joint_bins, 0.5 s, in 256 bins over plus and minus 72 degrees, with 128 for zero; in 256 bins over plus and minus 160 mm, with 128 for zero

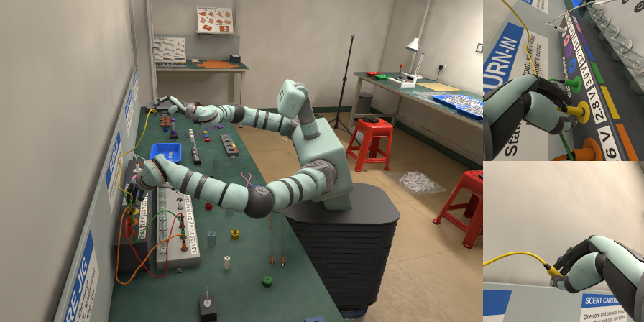R joints 117 36 -62 85 25 -90 135, 749 23 348, 89 27 -35, 44 -42 79, 7, tips 11 26 105, 19 46 105, 4 45 105. L joints 99 74 -56 63 123 -70 -31, 752 355 147, 34 14 -93, -58 81 -9, 20, tips 12 -24 104, 20 -55 105, 5 -57 105. Torso joints 70. Base. Camera 423 1214 747, -1 -89 -45, -100 -2 5

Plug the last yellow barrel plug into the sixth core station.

128 128 128 128 128 128 128 1 128 128 128 128 128 128 128 128 128 131 127 128 126 129 125 129 59 128 128 128 128 129 128 128 130 128 128 128 128 128
